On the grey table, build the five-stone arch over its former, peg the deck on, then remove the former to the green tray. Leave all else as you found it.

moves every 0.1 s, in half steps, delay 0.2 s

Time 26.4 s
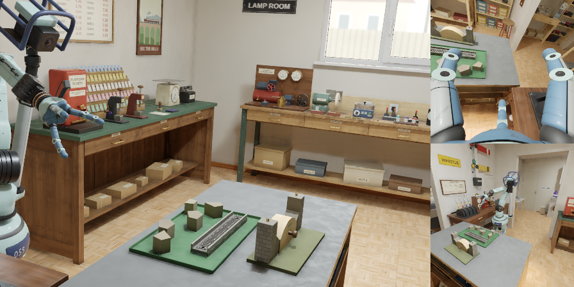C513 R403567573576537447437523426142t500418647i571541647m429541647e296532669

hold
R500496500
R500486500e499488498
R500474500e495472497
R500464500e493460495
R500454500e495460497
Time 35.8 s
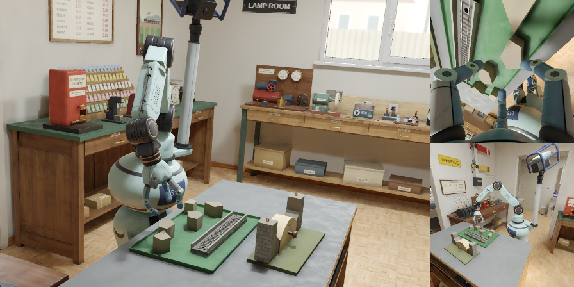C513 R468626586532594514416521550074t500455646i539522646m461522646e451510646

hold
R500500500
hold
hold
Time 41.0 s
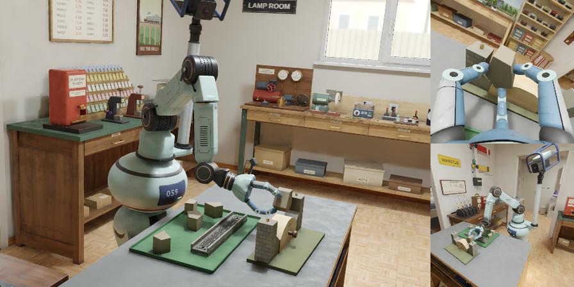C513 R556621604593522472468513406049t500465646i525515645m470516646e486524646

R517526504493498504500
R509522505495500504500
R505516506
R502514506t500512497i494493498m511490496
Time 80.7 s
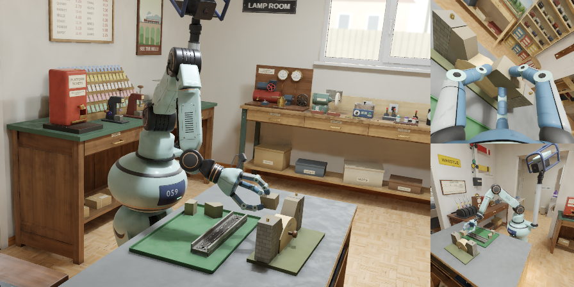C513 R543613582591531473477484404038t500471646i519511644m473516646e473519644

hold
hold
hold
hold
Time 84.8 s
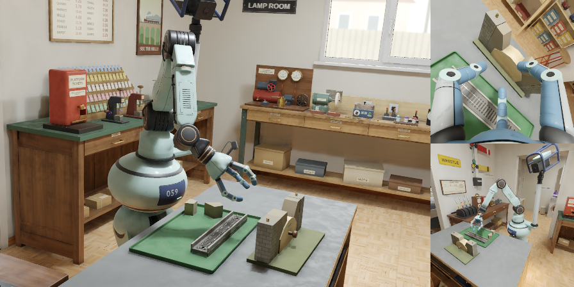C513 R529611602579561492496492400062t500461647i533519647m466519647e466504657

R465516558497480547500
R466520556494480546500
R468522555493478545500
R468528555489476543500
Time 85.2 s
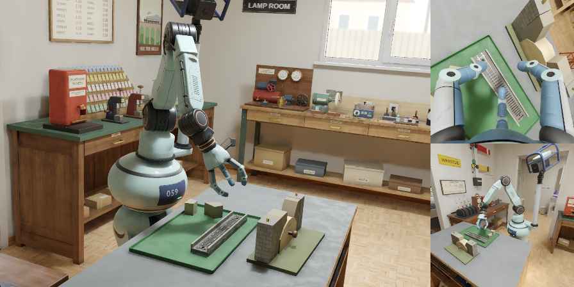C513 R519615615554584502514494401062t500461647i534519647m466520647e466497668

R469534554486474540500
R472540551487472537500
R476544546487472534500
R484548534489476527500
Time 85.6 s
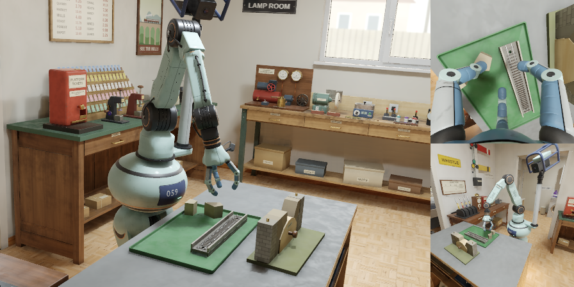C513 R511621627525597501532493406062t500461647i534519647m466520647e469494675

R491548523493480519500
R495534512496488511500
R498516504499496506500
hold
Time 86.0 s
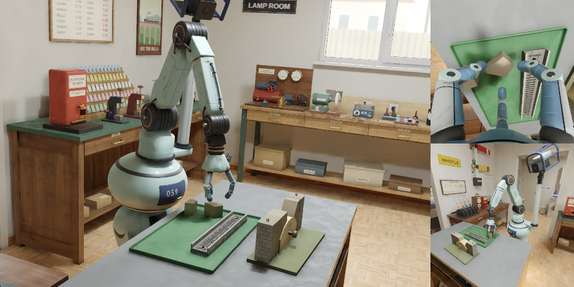C513 R507631635506600496549494413062t500461647i534519647m466520647e475496675

hold
hold
R498512501500498500500
R498524504t500506500i494497500m505497500
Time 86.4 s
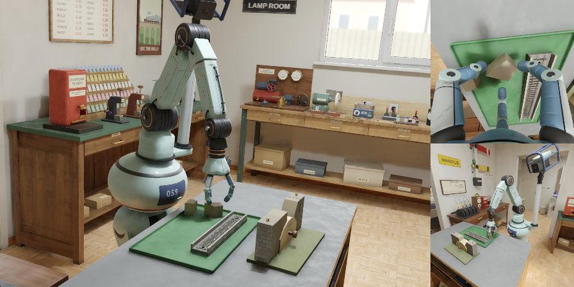C513 R506634636503600496552495415062t500461647i534519647m466520647e477497674

R500526503501498502500t500512500i489494500m511494500
R500524500t500512500i489494500
R500516500t500512500i489494500m511494500
Rt500500499i497498499m502499499
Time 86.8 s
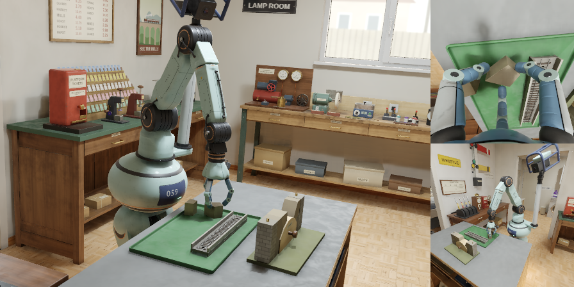C513 R506638636502600496554496416048t500469647i528516647m472516647e479499672

Rt500502498i491496496m508496496
Rt500505496i485492492m514493493
Rt500510496i481490491m519491492
hold
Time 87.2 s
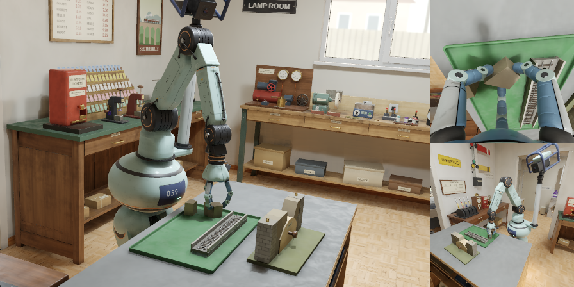C513 R506640636502600496554496416041t500474645i526513647m473514646e480500671

Ri482494493
Ri482495493
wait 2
R500476500
R500454500500506497500
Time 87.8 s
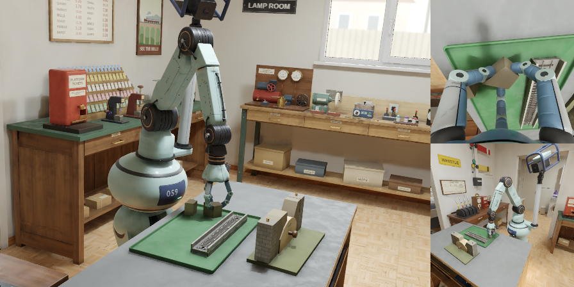C513 R506640636502600496554496416037t500478644i526510646m473512646e480501671

R503446495505524491500i481496493
R508448488513540484500
R516452479519548479500
R521460475522550477500
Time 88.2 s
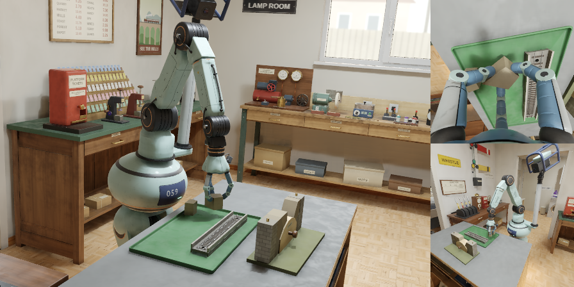C513 R507630635507600498543496410037t500478644i526511646m473512646e475496675

R524466472525552474500
R524472472525550471500
R525476471527548470500
R527476470527546467500
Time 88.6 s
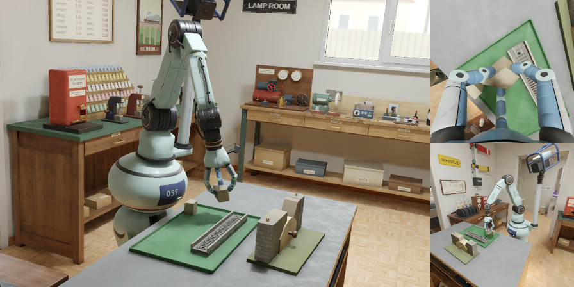C513 R512622630526596509506508401037t500478644i525511646m473512646e470495674

R527480470527544467500
R529482469528542464500
R530486470529542463500m519494493
R530488470528542461500
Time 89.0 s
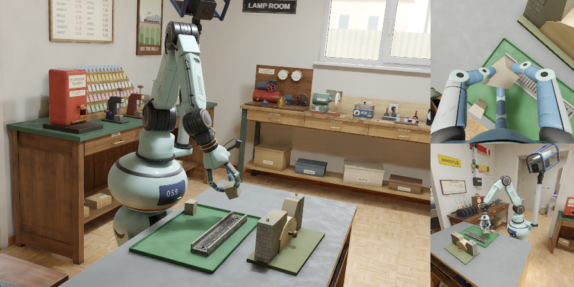C513 R519616624553584515477531408037t500478644i525511646m473512646e467497668

R530490470527542460500
R531492469527540460500
R535494471527540460500i481496493
R537496469525540458500
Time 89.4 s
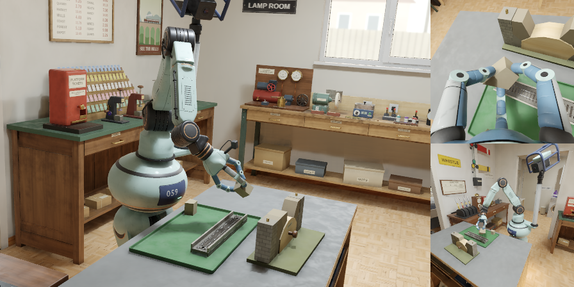C513 R527613617578561509463558427037t500478644i525511646m473512646e466502660

R540498470521540459500t500505498m520494492
R544500469518540459500
R545504470515540462500
R545508470512538464500
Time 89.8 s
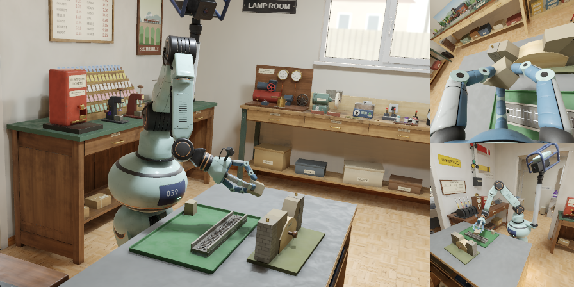C513 R534611610592538495465578448037t500478644i525512646m473512646e468509651

R550512472507538468500
R549518475504536473500
R546524480501530479500m520495492
R538528489497522484500
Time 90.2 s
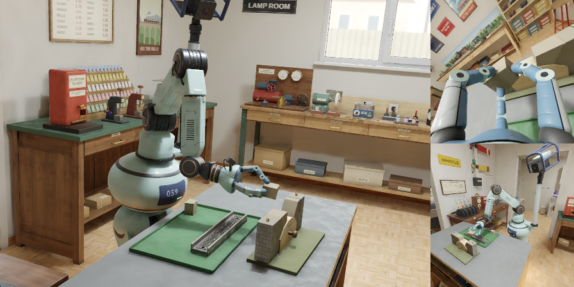C513 R546611601594512467476591465037t500478644i525512646m473512646e478519645

R523520496498514491500
R511512501
hold
hold
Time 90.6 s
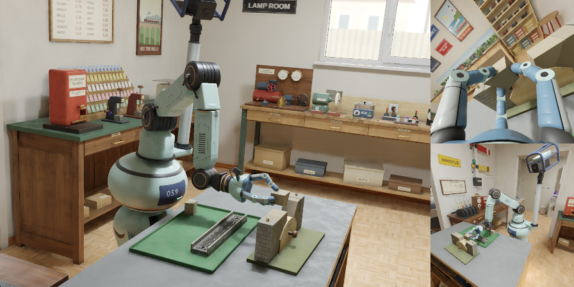C513 R552615597589502454481593468037t500478644i525512646m473513646e488529644

R501500502
hold
Ri481496493
hold
R503506500
R507518496
R510524497502498499500
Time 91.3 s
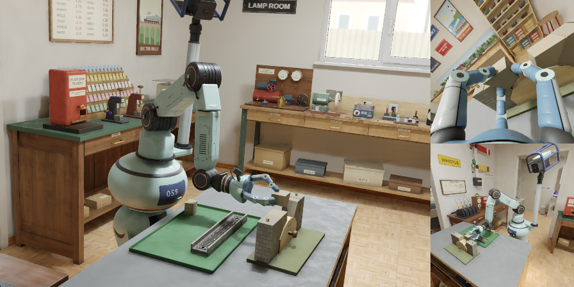C513 R553616598589502454481593468037t500478644i525512646m473513646e489529644

R507524499
R504518502500498500500
R501516502
R501510502t500502499i490498497m511497497
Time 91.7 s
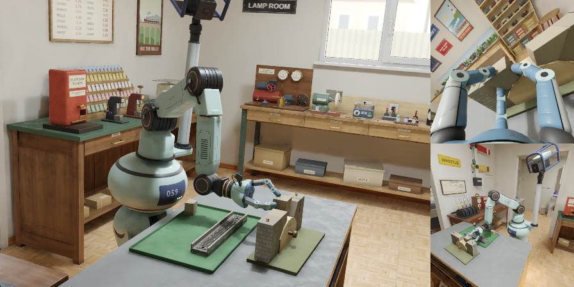C513 R554620597589502454481593468037t500478644i525512646m473513646e491534642

R501506502t500501500i499500500m501500500
Rt500498500i502501500m498501500
Rt500496500i503502500m497502500
Rt500487501i508505500m492505500
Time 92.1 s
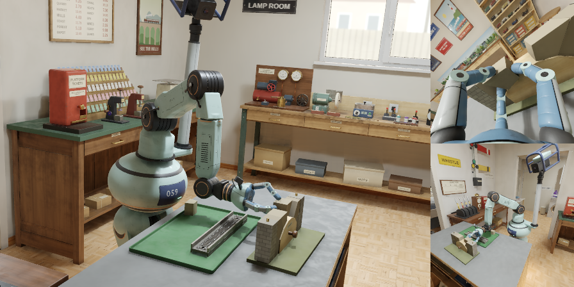C513 R555622598589502455481593468038t500478644i526512646m472513646e492536641

Rt500486502i508507500m492507500
R500502500t500489502i505505500m496505500
Rt500494501m500502500
hold
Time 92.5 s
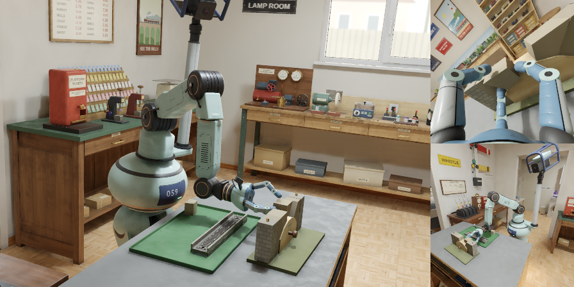C513 R555623598589502455481593468056t500467645i532516646m466517646e492536641

R491500505498500501500
R476500512497500503500m501500500
R471490509485500507500
R475476495470500514500
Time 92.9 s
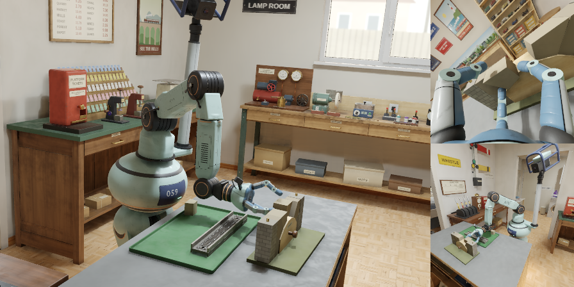C513 R554623598589502455481593468062t500462646i534519646m465519646e491536641

R486470486467500517500t500499500
R496474483476500512500
R509482482489500506500
R520492483497500503500
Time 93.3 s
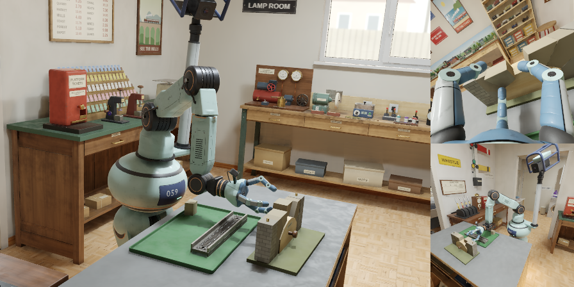C513 R549619598589502454473584452062t500461646i534519646m466520646e488532641

R524498488
R516500492
R507500496
hold
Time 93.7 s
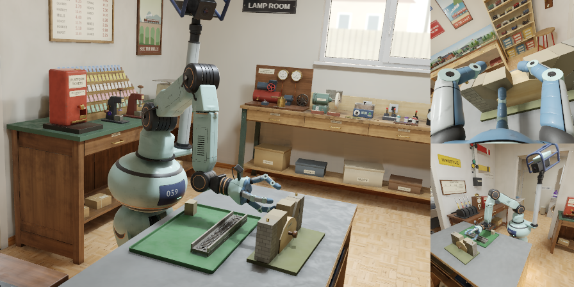C513 R552616594589503454471580448063t500461646i534519646m466520646e488531642

hold
R480496511
R460488520498498501500
R449478526493494511500t500503499i495498499m505497499
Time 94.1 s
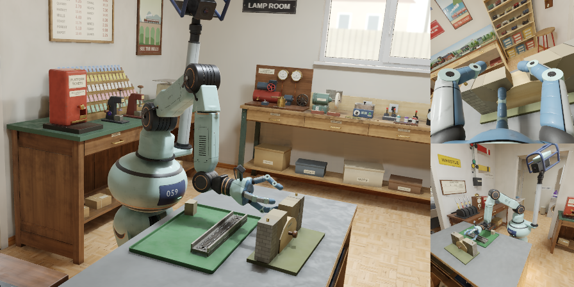C513 R553616594589503454471580448062t500461646i534519646m466519646e488531642

R445470530486486524500t500499500i500501500m500500501
R438474535481478537500t500503500i496498500m504498500
R433482538476474543500t500499501i502501501m498501501
R429488540471470547500
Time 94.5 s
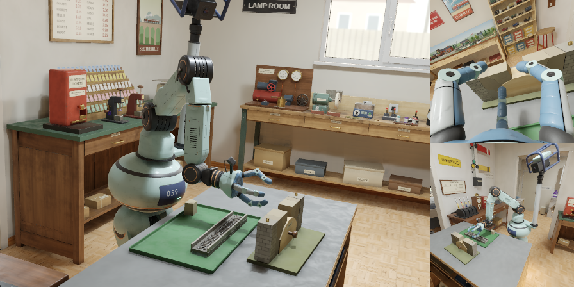C513 R543612599590508458466574442058t500462646i532518646m468518646e481522644

R437494539470470545500
R439498540469468544500m499501500
R443502537470466543500
R443504534469466541500
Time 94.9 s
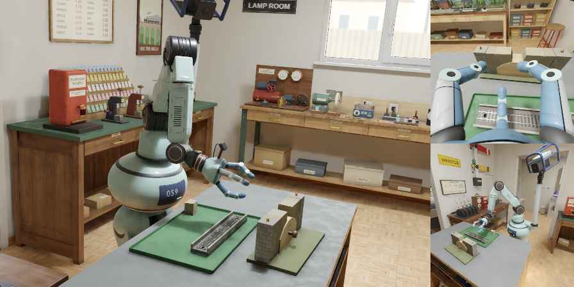C513 R528610608591531472459547422061t500461647i533519647m467519647e467508652

R447506533469466541500
R451508532469464541500
R451510532468462540500
R452512530469462538500
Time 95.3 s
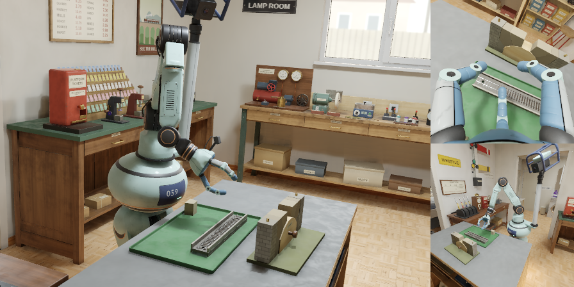C513 R516612617583553483471516406062t500461647i534519647m467519647e460499662

R455514530472460539500
R457514530472458539500
R459516529471458537500
R460518528472456536500
